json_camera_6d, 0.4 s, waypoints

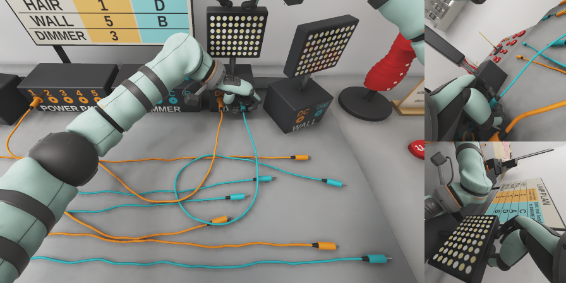R 52 -275 417, 14 6 99, -97 -21 15, 8, tips 14 25 90, 15 54 91, 5 36 63. L 83 -77 526, 26 59 76, -97 16 21, 9, tips 14 -24 90, 14 -55 92, 5 -36 63. Base. Head 0 34. Camera 1203, 0 -61 -79
{"right": {"position": [0.052, -0.275, 0.417], "rotation": [-0.218, 0.976, -0.025, -0.966, -0.212, 0.150], "gripper": 0.008, "thumb": [0.014, 0.025, 0.090], "index": [0.015, 0.054, 0.091], "middle": [0.005, 0.036, 0.063]}, "left": {"position": [0.083, -0.077, 0.526], "rotation": [-0.004, 0.792, -0.611, -0.966, 0.155, 0.208], "gripper": 0.009, "thumb": [0.014, -0.024, 0.090], "index": [0.014, -0.055, 0.092], "middle": [0.005, -0.036, 0.063]}, "base": [0.000, 0.000, 0.000], "head": [-0.002, 0.592]}

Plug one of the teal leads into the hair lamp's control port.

{"right": {"position": [0.052, -0.270, 0.424], "rotation": [-0.217, 0.976, -0.026, -0.966, -0.210, 0.152], "gripper": 0.008, "thumb": [0.015, 0.025, 0.090], "index": [0.014, 0.054, 0.093], "middle": [0.005, 0.036, 0.063]}, "left": {"position": [0.082, -0.080, 0.525], "rotation": [-0.004, 0.792, -0.611, -0.966, 0.155, 0.208], "gripper": 0.001, "thumb": [0.014, -0.029, 0.090], "index": [0.016, -0.048, 0.092], "middle": [0.005, -0.036, 0.062]}, "base": [0.000, 0.000, 0.000], "head": [-0.005, 0.589]}
